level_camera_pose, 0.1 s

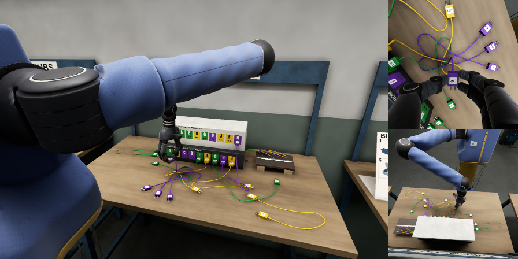R -133 556 972, -3 100 -3, -77 -4 -64, 19, tips 0 -21 175, 15 20 178, -15 21 177. Base. Camera 667, -1 38 92, 100 2 0
R467639493497600497423496436019t500500500i500500500m500500500 B500500500

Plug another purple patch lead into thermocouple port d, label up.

R477640499495600503404496471004t500525489i500478491m500479492
